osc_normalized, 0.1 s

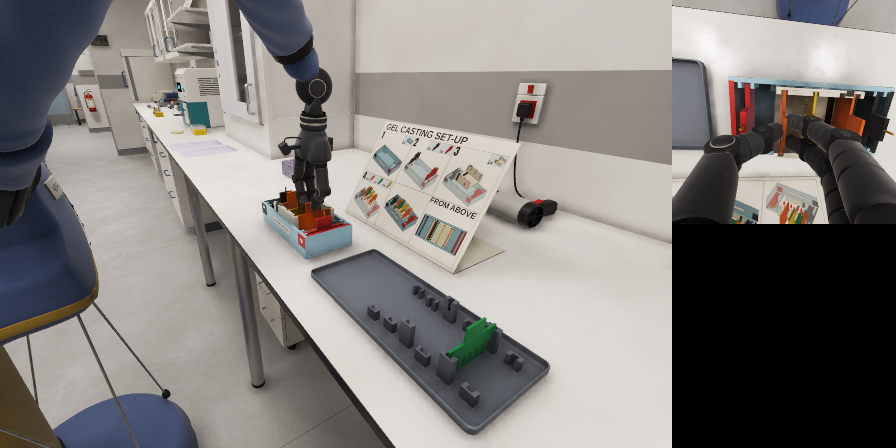R 633 -332 110, 0 8 -100, 12 99 8, 0, tips 0 -11 176, 15 10 178, -15 10 178. Base. Camera 199 -951 397, 58 70 -42, 77 -64 -1

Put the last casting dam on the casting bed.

[-0.003, -0.003, -0.010, 0.000, 0.000, 0.000, 1.00, 0.000, 0.000, 0.000, 0.000, 0.000, 0.000, 0.000, 0.000, 0.000, 0.000, 0.000, 0.000]
